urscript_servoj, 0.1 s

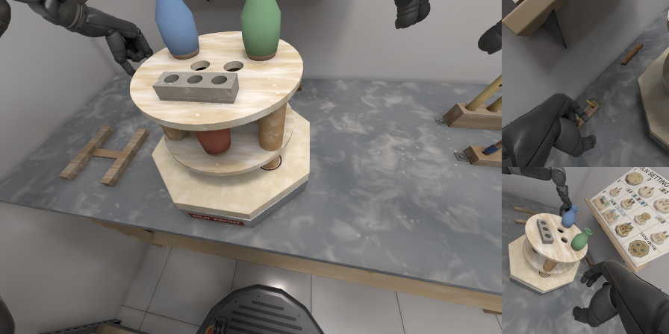R joints 142 40 -65 103 107 -94 34, 448 -108 302, 0 1 -100, 77 64 1, 46, tips 15 17 125, 24 77 125, 7 78 125, -10 40 66, -22 39 60. L joints 127 62 -85 81 93 -74 7, 643 372 143, -1 -4 -100, -97 23 0, 16, tips 15 -25 125, 15 -68 126, 6 -43 74, -10 -40 66, -21 -39 59. Torso joints 82. Base. Camera 250 12 362, 54 16 -83, 18 -98 -7
servoj([2.4741, 0.7058, -1.1278, 1.7994, 1.8733, -1.6417, 0.5856]) # right
rq_move(134) # right
set_thumb([0.015, 0.017, 0.125]) # right
set_index([0.024, 0.077, 0.125]) # right
set_middle([0.007, 0.078, 0.125]) # right
set_ring([-0.010, 0.040, 0.066]) # right
set_little([-0.022, 0.039, 0.060]) # right
servoj([2.2222, 1.0743, -1.4838, 1.4051, 1.6213, -1.2891, 0.1308]) # left
rq_move(212) # left
set_thumb([0.015, -0.025, 0.125]) # left
set_index([0.015, -0.068, 0.126]) # left
set_middle([0.006, -0.043, 0.074]) # left
set_ring([-0.010, -0.040, 0.066]) # left
set_little([-0.021, -0.039, 0.059]) # left
set_torso([0.082])
set_base([0.000, 0.000, 0.0000])

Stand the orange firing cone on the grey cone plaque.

servoj([2.4794, 0.6887, -1.1324, 1.7947, 1.8695, -1.6416, 0.5936]) # right
rq_move(133) # right
set_little([-0.021, 0.039, 0.059]) # right
servoj([2.2168, 1.0823, -1.4825, 1.3973, 1.6276, -1.2847, 0.1180]) # left
rq_move(213) # left
set_base([0.000, -0.006, -0.0010])
